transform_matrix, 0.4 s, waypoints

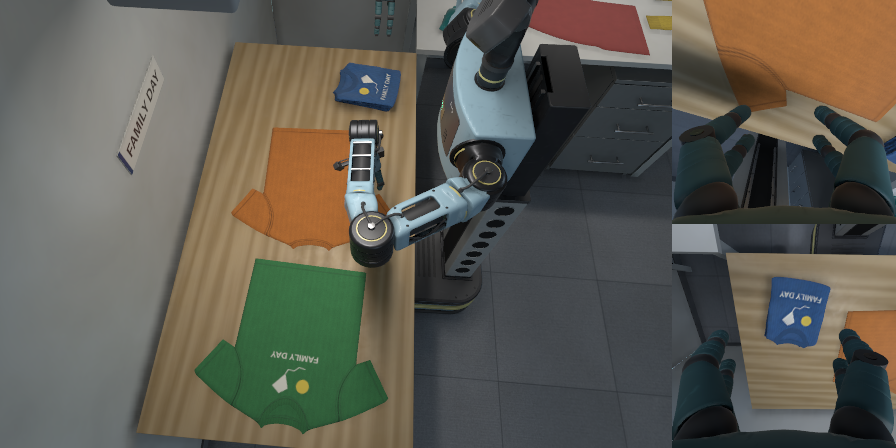R 283 -431 1068, 0 0 -100, 0 100 0, 112, tips 19 -66 131, 19 66 131, -19 66 131, -19 -66 131. L 305 65 929, -11 -7 -99, 37 -93 3, 65, tips 19 39 131, 19 -42 131, -19 -42 131, -19 42 131. Base. Camera 353 767 2039, 3 -44 -90, -100 -6 0
right matrix: -1.000 0.000 -0.002 0.283 0.000 1.000 0.004 -0.431 0.002 0.004 -1.000 1.068; gripper: 0.112; thumb: 0.019 -0.066 0.131; index: 0.019 0.066 0.131; middle: -0.019 0.066 0.131; ring: -0.019 -0.066 0.131
left matrix: 0.922 0.370 -0.110 0.305 0.364 -0.929 -0.071 0.065 -0.128 0.026 -0.991 0.929; gripper: 0.065; thumb: 0.019 0.039 0.131; index: 0.019 -0.042 0.131; middle: -0.019 -0.042 0.131; ring: -0.019 0.042 0.131
base: 0.000 0.000 0.000

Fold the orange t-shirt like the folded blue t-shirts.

right matrix: -1.000 0.000 -0.001 0.283 0.000 1.000 0.002 -0.431 0.001 0.002 -1.000 1.068
left matrix: 0.881 0.455 -0.129 0.264 0.447 -0.891 -0.082 0.085 -0.152 0.015 -0.988 0.881; gripper: 0.051; thumb: 0.019 0.033 0.131; index: 0.019 -0.032 0.131; middle: -0.019 -0.032 0.131; ring: -0.019 0.034 0.131
